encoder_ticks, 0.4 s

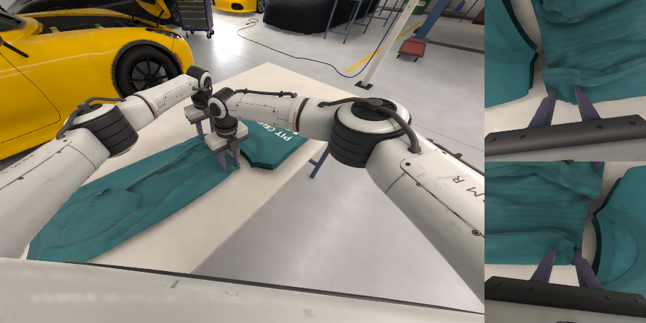R joints 86 -12 -104 49 96 -77 20, 508 90 18, 0 0 -100, 65 -76 0, 43. L joints 77 12 -77 35 -111 83 64, 654 209 18, 8 8 -99, -65 76 1, 44. Torso joints 342. Base. Head 6 52. Camera 144 7 505, 62 6 -78, 10 -100 0
3025,1907,860,2601,3139,1169,2279,43,2926,2184,1172,2448,781,2994,2774,44,342,0,0,2048,2113,2635

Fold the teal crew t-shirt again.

3020,1907,863,2593,3142,1170,2270,34,2925,2178,1173,2432,784,2992,2765,34,342,0,0,2048,2113,2635
